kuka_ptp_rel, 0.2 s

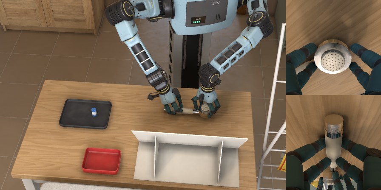R joints -44 139 8 118 -29 17 22, 424 -217 24, 14 41 -90, -95 32 0, 18, tips 19 -16 130, 19 17 131, -19 12 129, -19 -12 128. L joints 99 -11 -118 64 -68 68 103, 466 -99 39, 0 0 -100, 82 57 0, 55, tips 18 36 131, 19 -35 131, -19 -36 131, -19 36 131. Torso joints 682. Base. Camera 1709 -601 1562, -67 12 -73, 21 98 -3

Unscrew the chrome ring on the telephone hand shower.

R: GRIP(3.2)
L: PTP_REL {A1 -1.13, A2 0.60, A3 1.75, A4 0.13, A5 -2.04, A6 1.13, A7 -22.01}
L: GRIP(55.6)
